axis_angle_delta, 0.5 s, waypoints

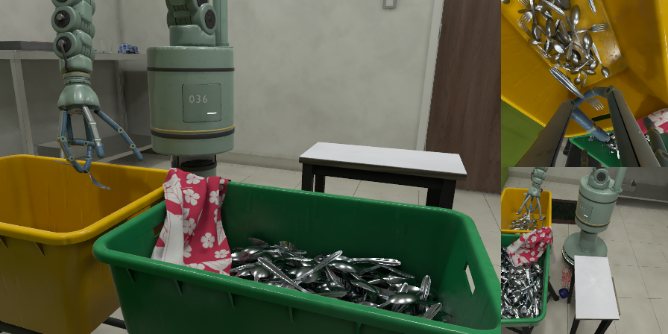R 362 -354 606, 34 -1 -94, 57 80 19, 182, tips 0 50 141, 8 -3 192, 76 104 177, -76 104 177, -8 -3 192. Camera 1333 -320 853, -89 36 -26, 37 93 1

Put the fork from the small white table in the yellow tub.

position: 0.9 -0.6 -9.3; rotation: -0.46 -0.04 0.89 0.6; thumb: 0.0 0.0 0.0; index: -0.9 0.3 -0.4; middle: -0.1 0.0 0.1; ring: 0.1 0.0 0.1; little: 0.8 0.3 -0.3
